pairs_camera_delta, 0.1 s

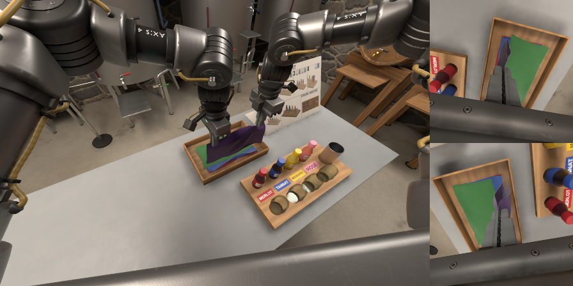R 169 -78 597, 0 64 77, 48 67 -56, 2. L -3 -4 538, -1 63 77, -48 -68 55, 2. Base. Camera 618, 0 -63 -77

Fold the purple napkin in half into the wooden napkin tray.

R: position x=+1 y=+5 z=+4 grip=-2 | L: position x=+1 y=+5 z=+4 grip=-1 | base forward=+0 left=+0 turn_left=+0.0
